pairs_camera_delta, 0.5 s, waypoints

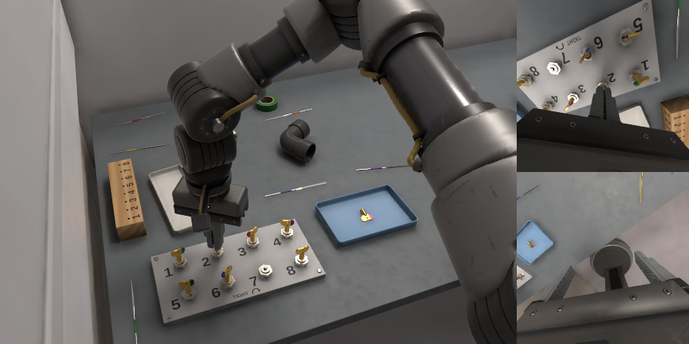R 499 -50 677, 1 76 65, 100 3 -6, 110. L -75 118 763, 1 76 65, -96 -17 21, 2. Camera 637, -1 -76 -65

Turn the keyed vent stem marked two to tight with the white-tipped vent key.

R: position x=+0 y=+0 z=+0 | L: position x=+3 y=-12 z=-12 rotation rx=-0.1 ry=-3.0 rz=-3.2 grip=-1
